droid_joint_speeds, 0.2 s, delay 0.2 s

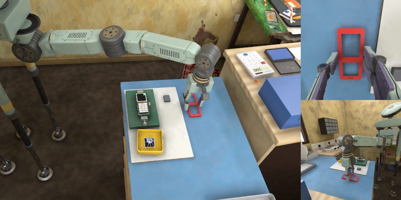R joints -2 103 91 26 83 101 52, 912 -137 20, 0 0 -100, -97 -23 0, 48. Torso joints 569. Camera 738 -823 853, 0 63 -78, 99 9 7

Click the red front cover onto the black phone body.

[0.05, 0.09, -0.01, -0.11, -0.01, 0.10, 0.05, 0.70, 0.000]
